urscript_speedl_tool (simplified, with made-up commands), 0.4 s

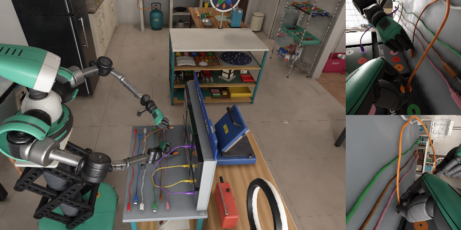R 8 1047 943, 73 64 23, -30 0 95, 0, tips 15 38 125, 16 54 126, 6 44 74, -10 41 65, -21 39 59. L -9 974 1095, 77 64 5, -7 1 100, 2, tips 15 -34 124, 16 -58 126, 7 -45 63, -10 -43 56, -22 -42 51. Base. Camera 1840, 1 62 78, 100 -2 0

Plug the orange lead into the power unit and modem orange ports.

right: speedl(in_tool([-0.017, 0.005, -0.011, 0.04, 0.02, 0.04]), a=5)
right: rq_move(255)
right: set_thumb([0.002, 0.026, -0.013])
right: set_index([0.006, -0.028, -0.014])
right: set_middle([0.000, 0.000, -0.009])
right: set_ring([0.000, 0.000, -0.007])
right: set_little([0.000, 0.000, -0.003])
left: speedl(in_tool([0.000, 0.000, 0.000, 0.00, 0.00, 0.00]), a=5)
left: rq_move(255)
left: set_thumb([0.000, 0.000, 0.000])
left: set_index([0.000, 0.000, 0.000])
left: set_middle([0.000, 0.000, 0.000])
left: set_ring([0.000, 0.000, 0.000])
left: set_little([0.000, 0.000, 0.000])
set_base([0.000, 0.000, 0.000])
